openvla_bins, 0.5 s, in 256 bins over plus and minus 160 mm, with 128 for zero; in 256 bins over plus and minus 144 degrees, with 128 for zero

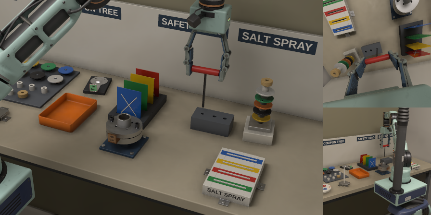R 119 -100 1327, -3 85 52, -94 -20 28, 78. Base. Camera 775, 3 -86 -52

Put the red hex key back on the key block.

128 132 130 128 128 128 126 128 128 128
